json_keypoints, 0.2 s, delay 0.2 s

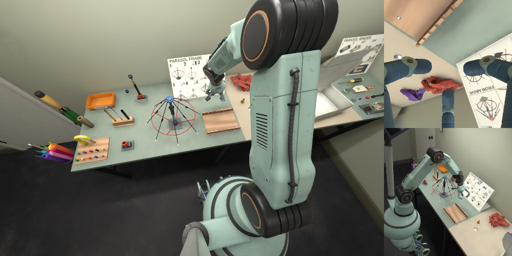R 538 -57 173, 20 -31 -93, 96 27 12, 46, tips 0 -32 136, 26 15 132, -27 16 133. Base. Camera 35 199 774, 45 -8 -89, -18 -98 0
{"arm": {"points": [513.8, -20.5, 284.6, 506.1, -66.2, 169.0, 569.7, -48.5, 176.8], "thumb": [0.0, -32.1, 135.9], "index": [26.3, 15.3, 132.3], "middle": [-27.1, 15.6, 133.3]}, "base": [0.0, 0.0, 0.000]}

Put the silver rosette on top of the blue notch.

{"arm": {"points": [528.6, -139.0, 246.9, 504.5, -181.6, 132.6, 565.5, -159.1, 129.9], "thumb": [0.0, -31.8, 132.1], "index": [26.9, 15.4, 132.3], "middle": [-26.8, 16.2, 132.5]}, "base": [0.1, 0.1, 0.000]}
